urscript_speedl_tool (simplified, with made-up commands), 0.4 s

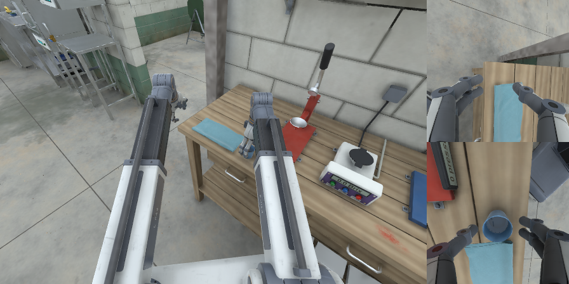R 163 598 536, -2 100 0, -64 -1 -77, 71, tips 0 -43 145, 12 44 147, -12 44 147. L -164 526 698, 4 88 47, 60 -40 70, 50, tips 0 34 145, 12 -33 146, -12 -33 147. Camera 654, 0 72 69, 100 0 0

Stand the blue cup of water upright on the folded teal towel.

right: speedl(in_tool([0.001, -0.001, 0.041, 0.00, 0.00, 0.00]), a=5)
right: rq_move(139)
right: set_thumb([0.000, 0.015, 0.000])
right: set_index([0.000, -0.015, 0.000])
right: set_middle([0.000, -0.015, 0.000])
left: speedl(in_tool([0.000, 0.000, 0.000, 0.00, 0.00, 0.00]), a=5)
left: rq_move(153)
left: set_thumb([0.000, 0.000, 0.000])
left: set_index([0.000, 0.000, 0.000])
left: set_middle([0.000, 0.000, 0.000])
